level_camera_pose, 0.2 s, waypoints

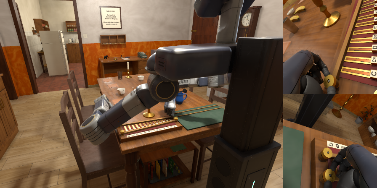R 209 568 1007, 0 100 0, -16 -1 -99, 11, tips 17 27 106, 18 63 107, 7 44 72, -10 40 63, -21 39 58. L -155 568 906, 0 100 0, -47 0 -88, 11, tips 17 -28 106, 18 -64 108, 7 -44 71, -9 -40 63, -21 -40 57. Base. Camera 1375, -1 36 93, 100 1 0
R552642502500600500484499401011t500500500i500500500m500500500r500500500l500500500 L461642476500600500453500412011t500500500i500500500m500500500r500500500l500500500 B500500500

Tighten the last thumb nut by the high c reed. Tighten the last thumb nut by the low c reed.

R552642502500600500433500425000t502517493i503483491m500500495r500500495l501501497 L461642476500600500419500441000t502484493i504517491m500500495r500500495l500499497
